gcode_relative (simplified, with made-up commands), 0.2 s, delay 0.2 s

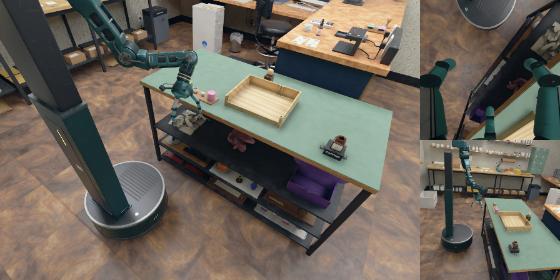R 260 -336 102, 1 0 -100, 100 6 1, 139, tips 0 -78 153, 67 39 153, -67 39 153. Base. Camera -416 -913 764, 61 38 -70, 56 -83 4

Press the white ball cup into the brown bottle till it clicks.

G91 G1 X44.1 Y7.8 Z-3.6 A0.4 B-0.4 C12.5 S110.3
M100 (thumb) 0.0 2.5 -0.1
M100 (index) -6.0 -3.4 -0.1
M100 (middle) 6.0 -3.4 -0.1
